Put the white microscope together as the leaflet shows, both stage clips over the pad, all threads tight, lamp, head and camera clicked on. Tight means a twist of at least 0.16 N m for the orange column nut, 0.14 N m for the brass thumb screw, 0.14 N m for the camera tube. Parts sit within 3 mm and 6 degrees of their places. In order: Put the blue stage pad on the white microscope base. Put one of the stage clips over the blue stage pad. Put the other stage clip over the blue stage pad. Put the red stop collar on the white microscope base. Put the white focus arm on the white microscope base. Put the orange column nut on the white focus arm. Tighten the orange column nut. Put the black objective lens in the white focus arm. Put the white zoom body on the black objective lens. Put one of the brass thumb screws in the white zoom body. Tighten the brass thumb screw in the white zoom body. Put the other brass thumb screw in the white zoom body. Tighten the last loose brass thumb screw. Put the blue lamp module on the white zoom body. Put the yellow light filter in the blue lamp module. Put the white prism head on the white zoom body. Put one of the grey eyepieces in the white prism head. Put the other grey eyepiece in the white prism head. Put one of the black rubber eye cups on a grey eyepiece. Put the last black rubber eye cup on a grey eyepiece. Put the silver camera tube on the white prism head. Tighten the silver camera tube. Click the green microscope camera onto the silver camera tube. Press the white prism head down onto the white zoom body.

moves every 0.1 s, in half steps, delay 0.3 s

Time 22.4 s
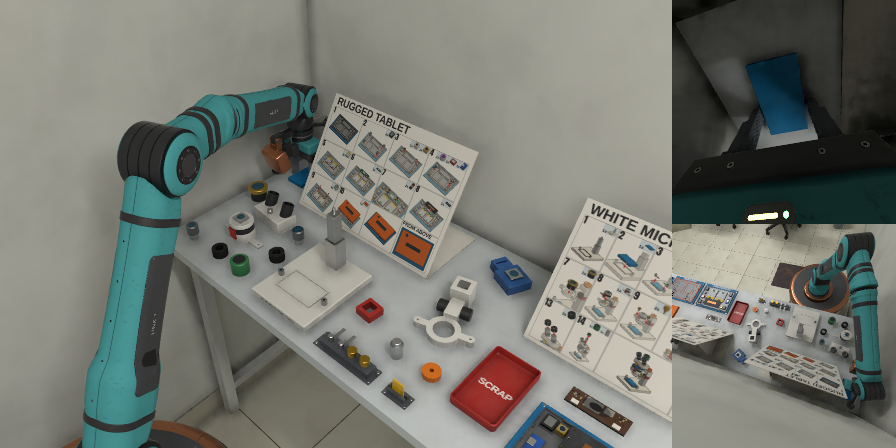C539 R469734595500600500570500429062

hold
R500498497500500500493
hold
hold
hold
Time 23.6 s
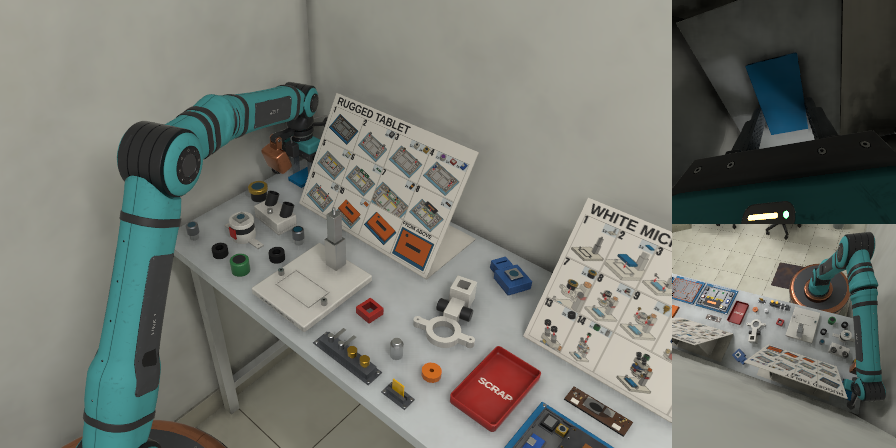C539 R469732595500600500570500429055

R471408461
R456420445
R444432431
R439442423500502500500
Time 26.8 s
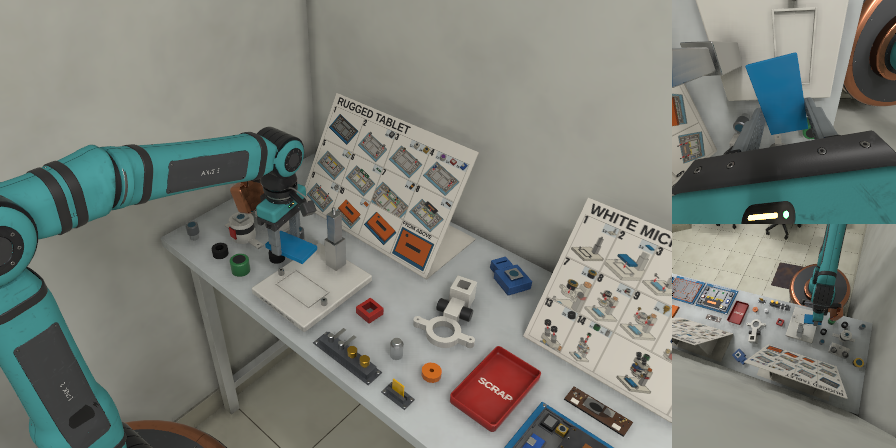C539 R466712495499600501443500418055

R513560478
R505550490500504500500
R500536497500502500500
R497522497
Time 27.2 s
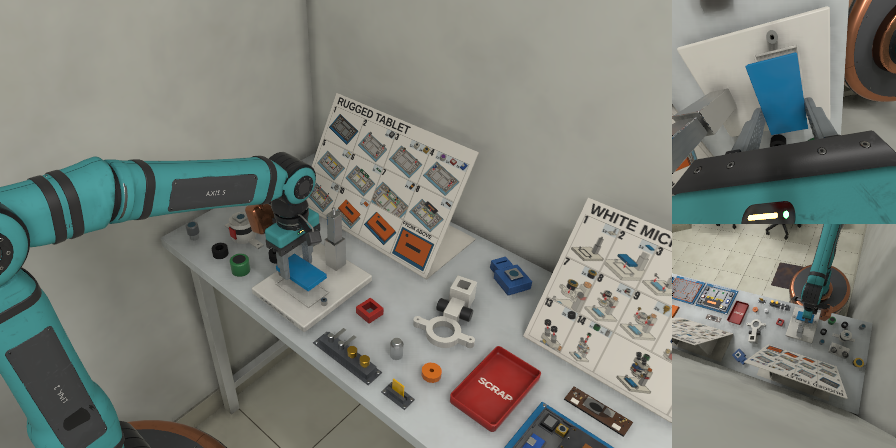C539 R471722485500600500431500428055

hold
hold
hold
R500500497
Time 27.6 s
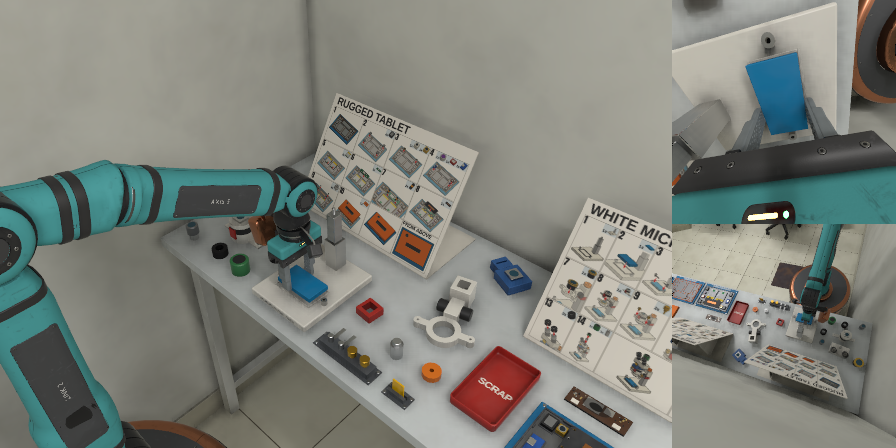C539 R471727485500600500430500428055

R499504496
R497506497
R497506497
hold
hold
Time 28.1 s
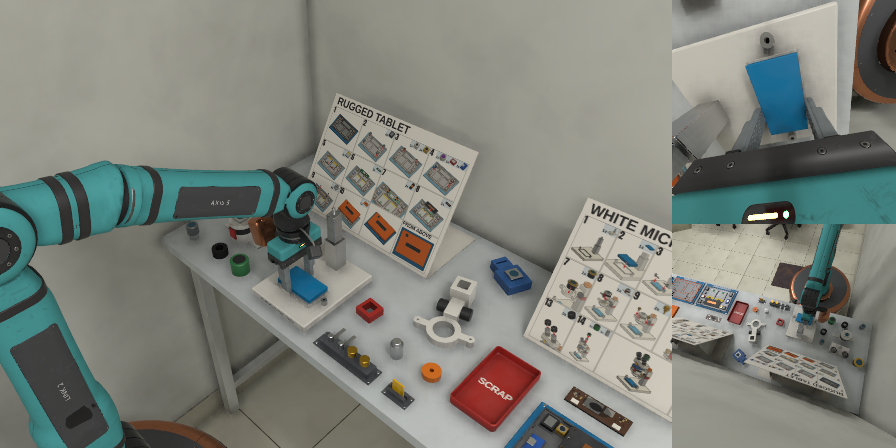C539 R471728485500600500430500428055

hold
R497500497
R496500499500498500500
hold
R499502499
R500504497
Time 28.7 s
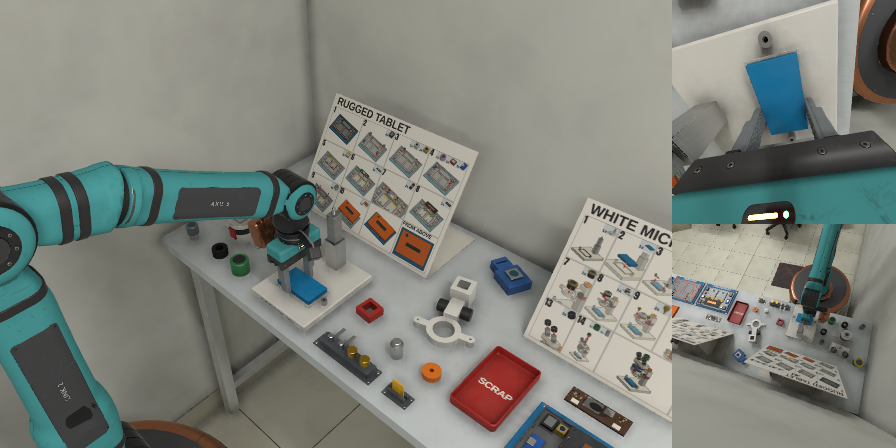C539 R471728485500600500430500428055

R500506497
hold
hold
R499502499
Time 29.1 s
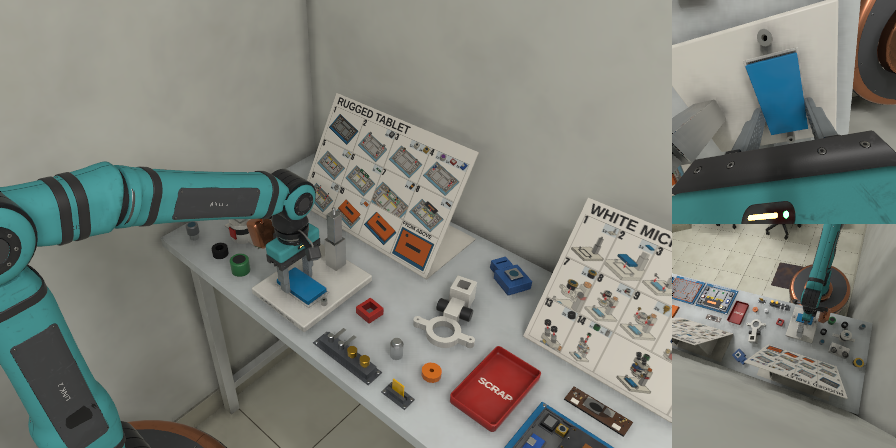C539 R470729485500600500431500428055

R499500499
R501500499
hold
hold
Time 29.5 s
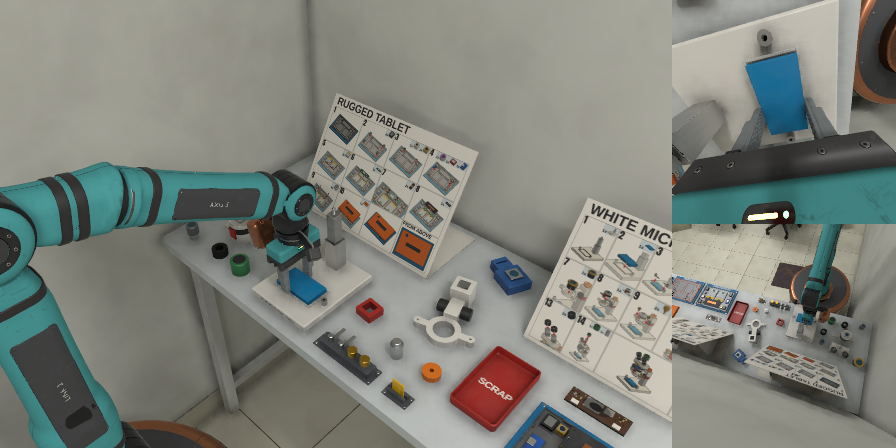C539 R471729485500600500431500428055

hold
hold
hold
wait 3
R500500497
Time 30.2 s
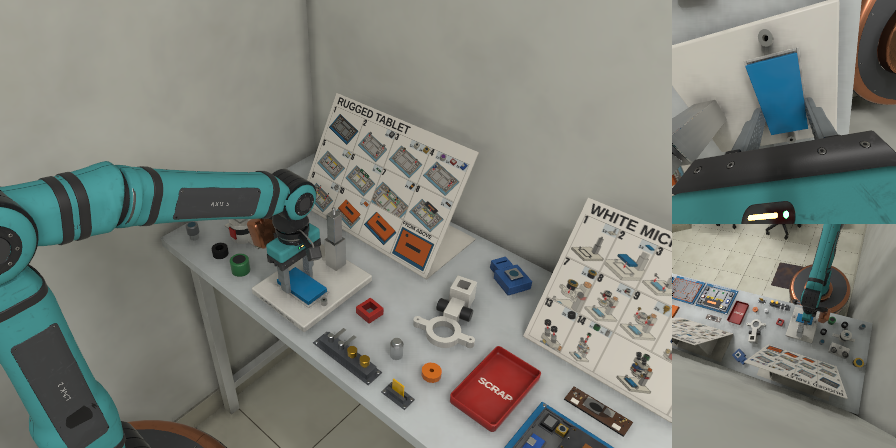C539 R471729485500600500431500428055

hold
R499502496
R499504496
R499506496
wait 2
R500502497500500500500
hold
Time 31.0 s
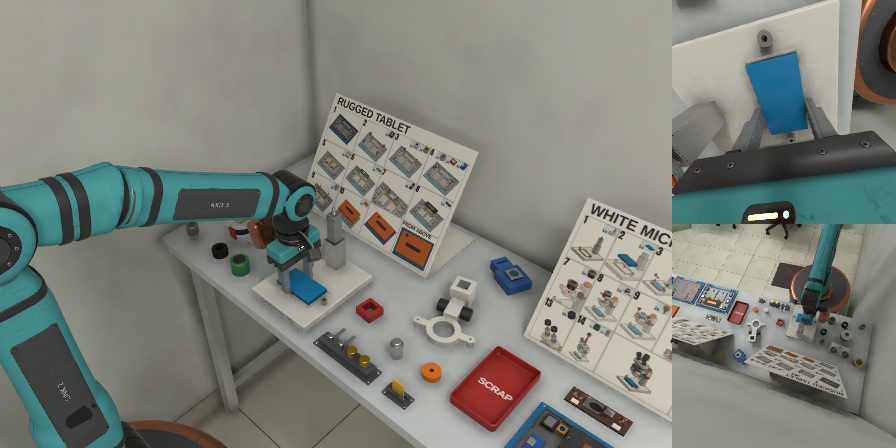C539 R471729485500600500431500428055

hold
hold
hold
R500504497500500500515
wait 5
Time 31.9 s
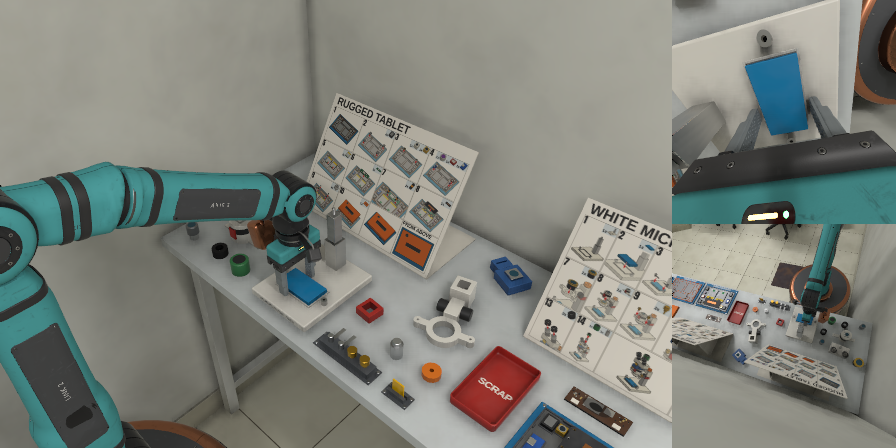C539 R471730485500600500431500428070

R499482499
R499464496500502500493
R503442486
R509430472500502500493
R523440449
R536460423500502500493
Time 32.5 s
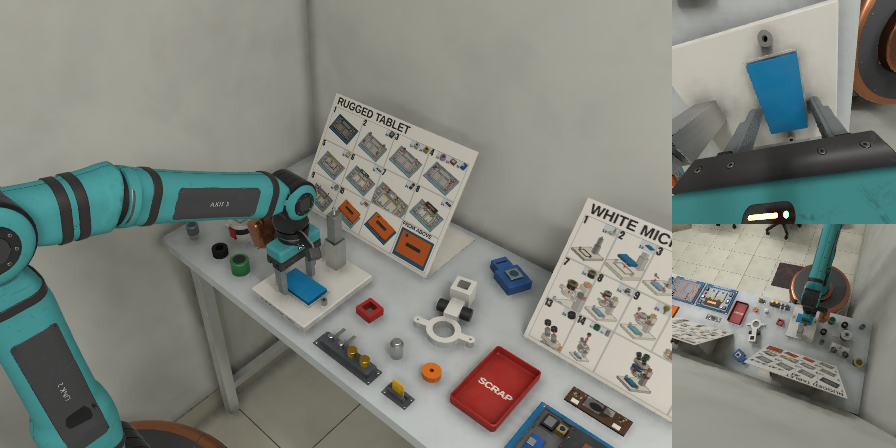C539 R471727485500600500430500428063

R548482400
R555496387500500500493
R556504383
R556506386499500499493
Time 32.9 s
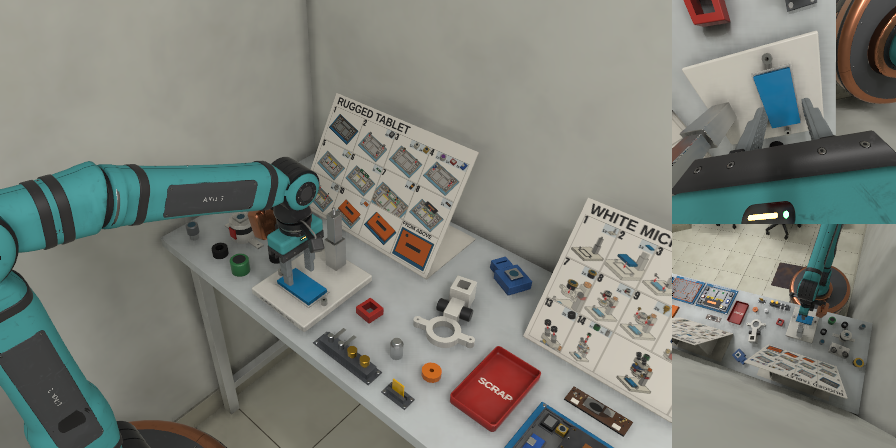C539 R474718478500600500430500429049

R550506394
R544510408499500499493
R534522429
R523534452
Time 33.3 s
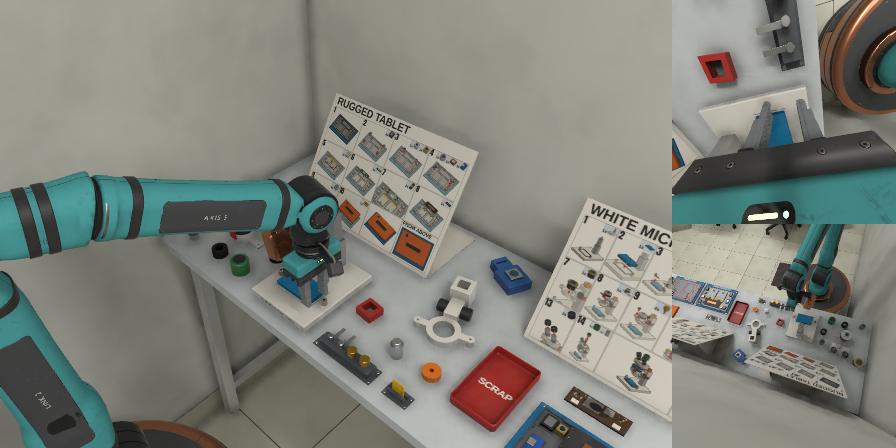C539 R484718458499600501430500429035

R511538472
R503534486
R501522493
R500510497499500499503
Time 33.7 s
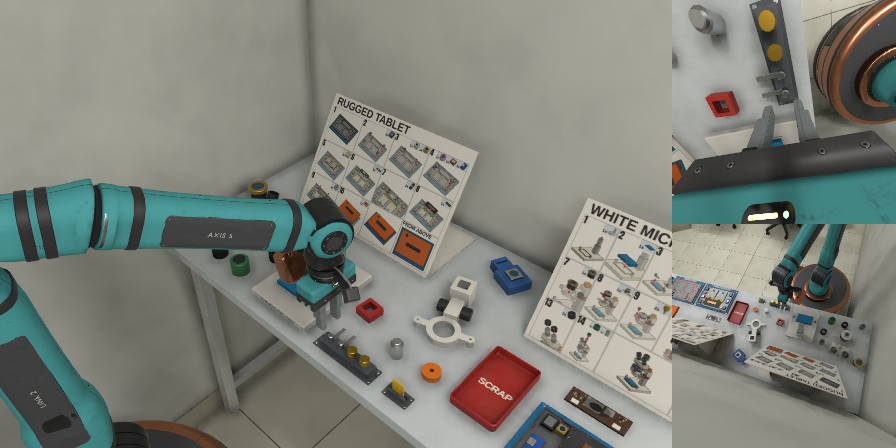C539 R489721447500600501430500429028

R500504497
R500500497500500500495
R500500497
hold
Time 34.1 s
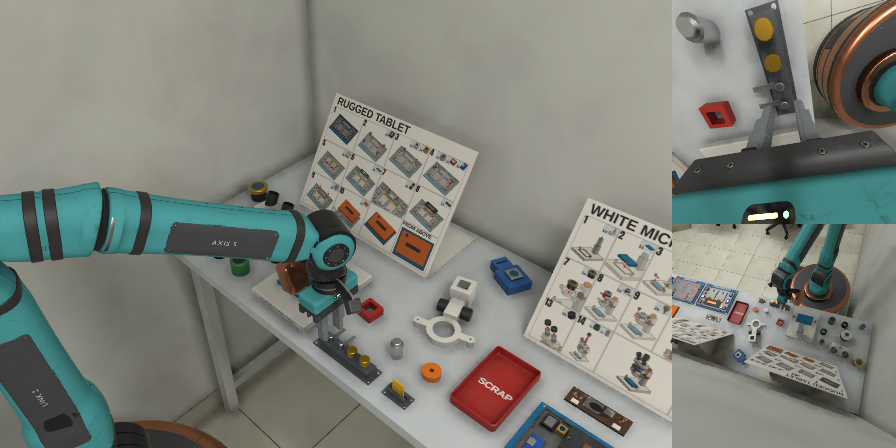C539 R489725446500600500430500429031

hold
hold
hold
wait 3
R500502497
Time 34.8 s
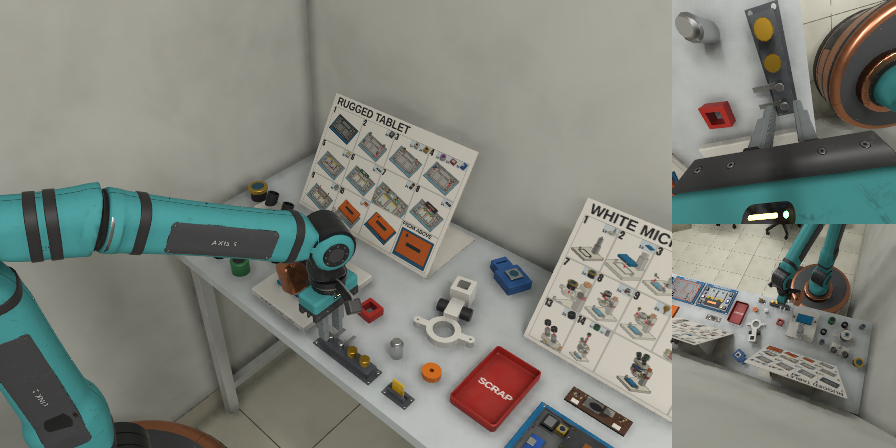C539 R489725446500600500430500429026

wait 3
R499510499500500500493
R499518499
R500524497
R501524496
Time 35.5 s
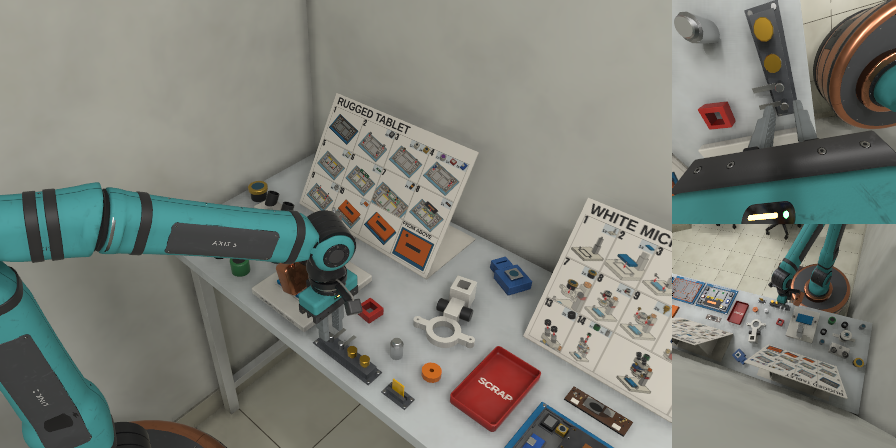C539 R489725446500600500430500429026

hold
R500508497
R500502497500500500503
hold
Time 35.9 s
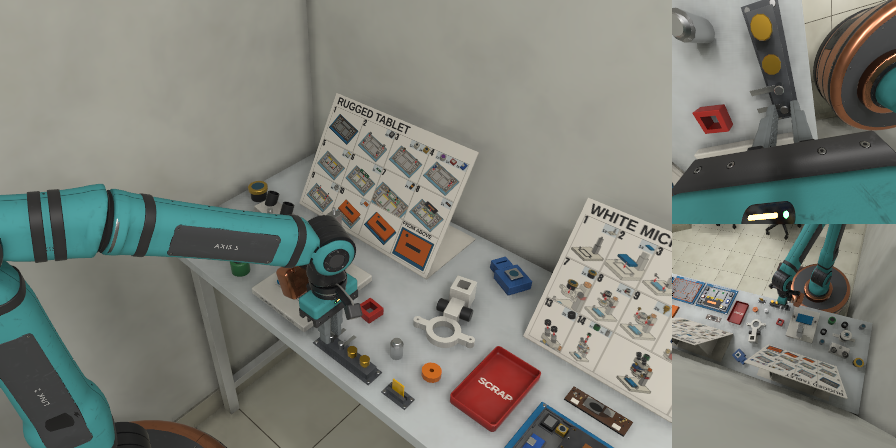C539 R489729446500600500430500429019

R500500497500500500496
hold
hold
hold
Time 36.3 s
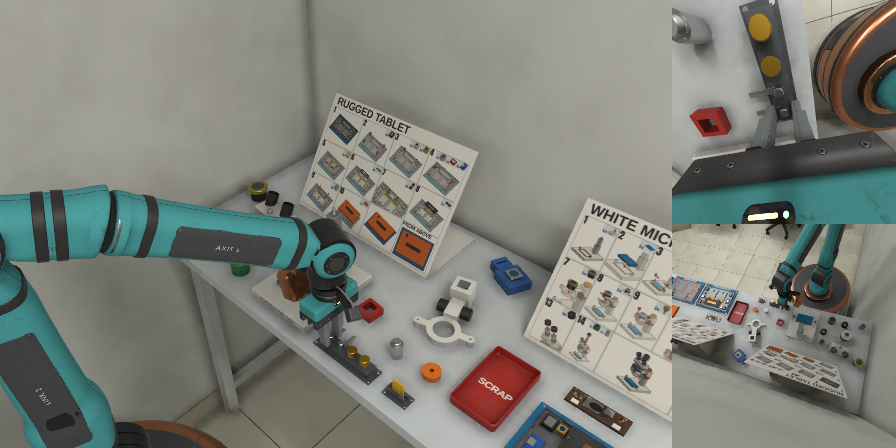C539 R489730446500600500430500429022

hold
R500500497501500499496
hold
R500500497500500500496
hold
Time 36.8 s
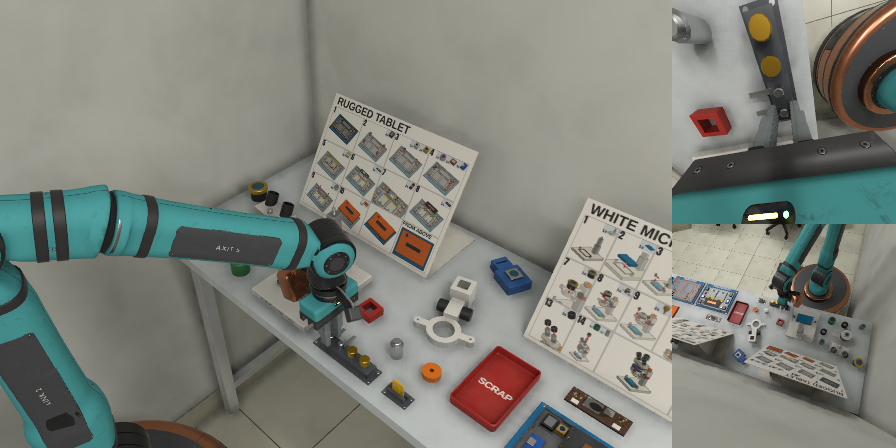C539 R489730446500600500430500429014

R500500497500500500497
hold
hold
hold
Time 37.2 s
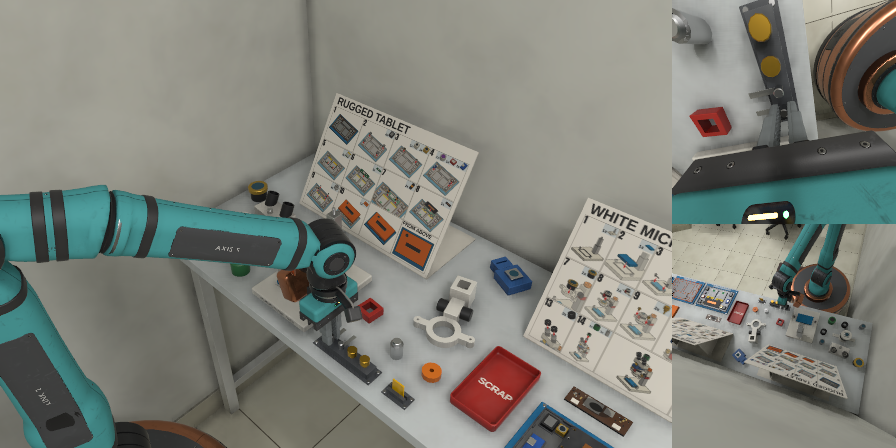C539 R489730446500600500430500429011

R500484500
R500466500
R497446503
R494436508501504501500
R483442520501510501500
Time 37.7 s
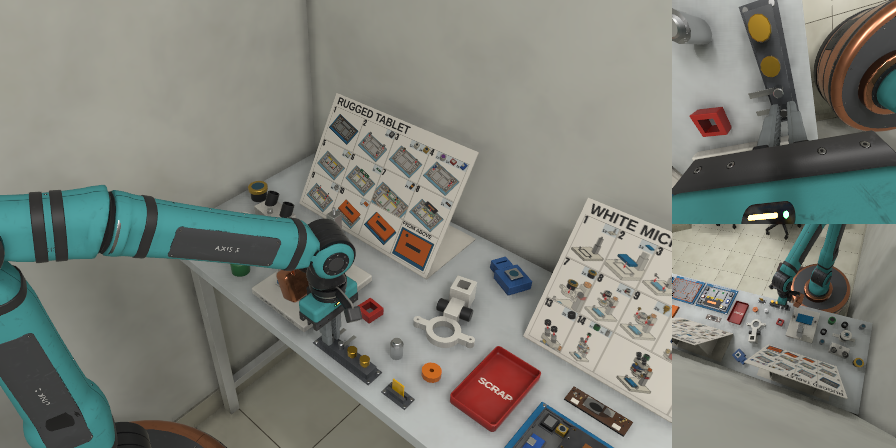C539 R489729446500600500430500429011

R472456534501518501500
R456472552500526500500
R446484567500534500500
R440490580500538500500
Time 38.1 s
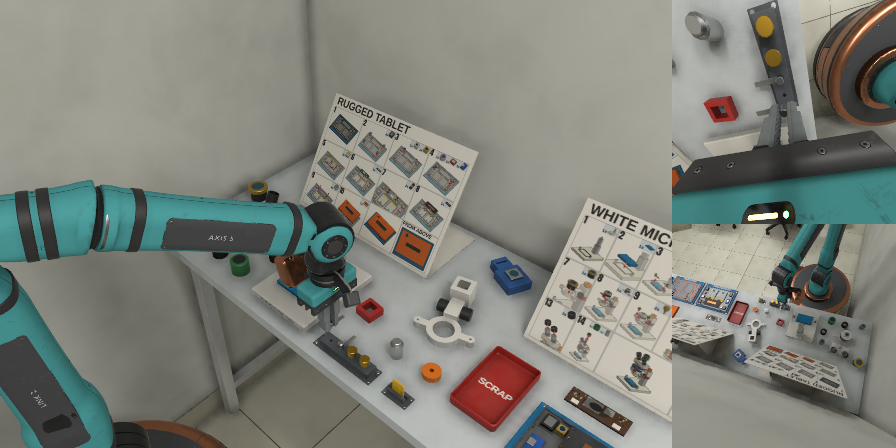C539 R488719448500600500428500431011

R437492585502542501500
R436492587502542501500
R438490584502544501500
R444490579502544501500
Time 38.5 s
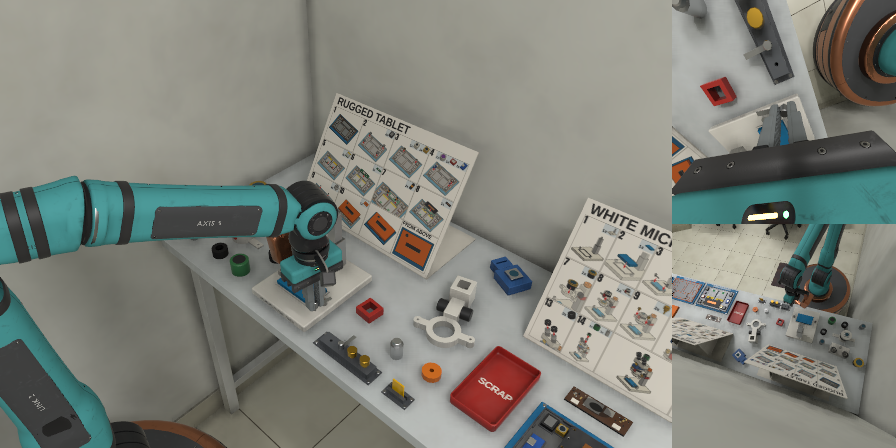C539 R479716460500600499416500446011

R452492571502544501500
R462496558502544501500
R472498546502544501500
R480500534502544500500
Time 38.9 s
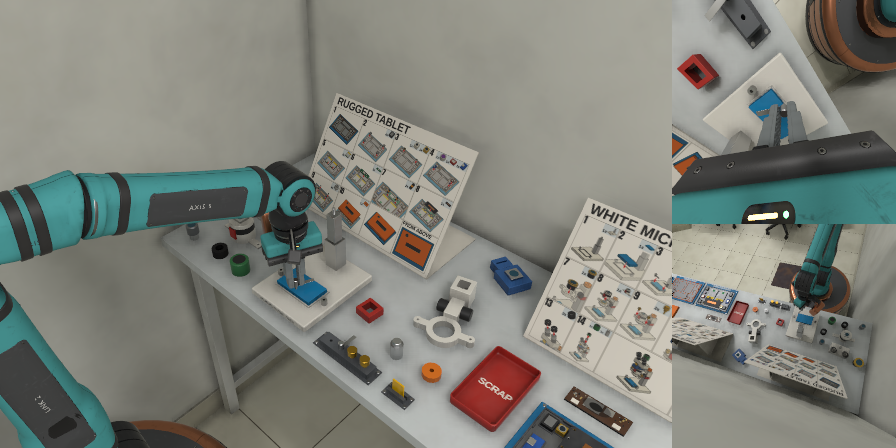C539 R470715472500600499406500466011

R488502526502544500500
R492502523502544500500
R493502522502544500500
R493500522502542500500
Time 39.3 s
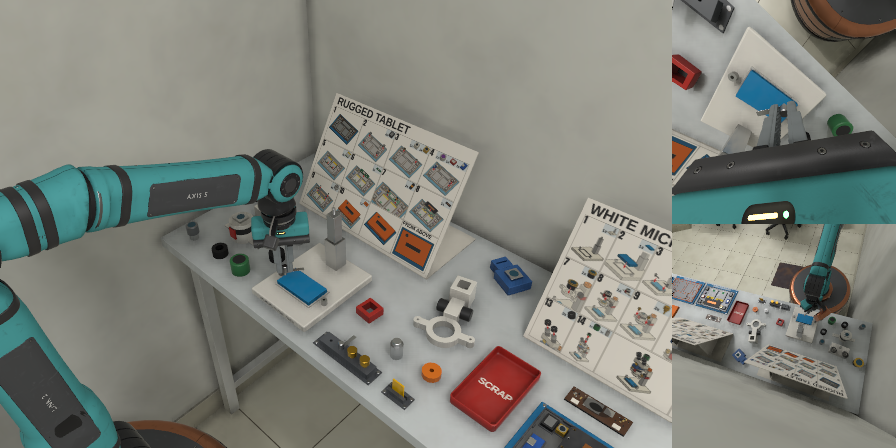C539 R465715482500600500400500494011

R494500521500542500500
R493500519500542500500
R492502520500544500500
R491502519500544500500
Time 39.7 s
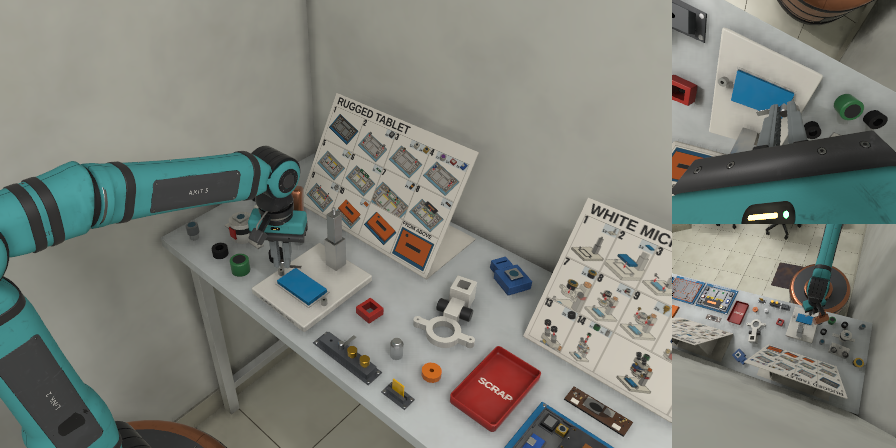C539 R464715486500600500402500519011

R490502521500544500500
R494502520500542500500
R494504519502540499500
R494504517502536499500
